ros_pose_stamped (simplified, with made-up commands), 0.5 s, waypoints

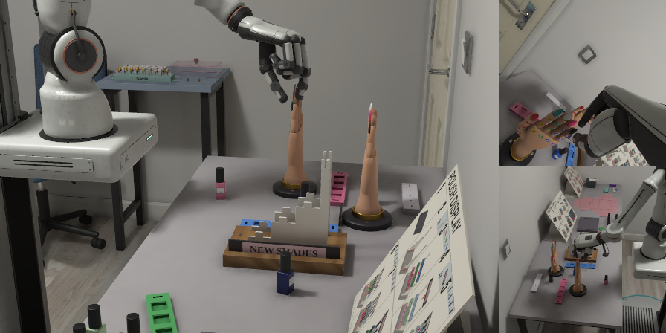R 511 176 255, 22 -26 -94, 97 -5 24, 4, tips 21 48 176, 22 86 178, 9 62 105, -14 57 93, -30 55 84. Base. Camera 693 -1384 627, -17 93 -33, 98 17 -1
pose: {position: {x: 0.5105, y: 0.1756, z: 0.2552}, orientation: {x: 0.724, y: 0.668, z: -0.008, w: 0.172}}
gripper: {position: 0.0043}
thumb: {thumb_x: 0.0215, thumb_y: 0.0481, thumb_z: 0.1763}
index: {index_x: 0.0223, index_y: 0.0857, index_z: 0.1778}
middle: {middle_x: 0.0093, middle_y: 0.0616, middle_z: 0.1046}
ring: {ring_x: -0.0143, ring_y: 0.0570, ring_z: 0.0935}
little: {little_x: -0.0302, little_y: 0.0553, little_z: 0.0841}
base: {forward: 0.0000, left: 0.0000, turn_left: 0.000}

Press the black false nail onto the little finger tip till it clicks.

pose: {position: {x: 0.5337, y: 0.1761, z: 0.2625}, orientation: {x: 0.709, y: 0.706, z: 0.003, w: 0.010}}
gripper: {position: 0.0044}
thumb: {thumb_x: 0.0216, thumb_y: 0.0479, thumb_z: 0.1763}
index: {index_x: 0.0224, index_y: 0.0857, index_z: 0.1777}
middle: {middle_x: 0.0093, middle_y: 0.0619, middle_z: 0.1053}
ring: {ring_x: -0.0144, ring_y: 0.0569, ring_z: 0.0937}
little: {little_x: -0.0296, little_y: 0.0555, little_z: 0.0845}
base: {forward: -0.0001, left: -0.0002, turn_left: 0.000}
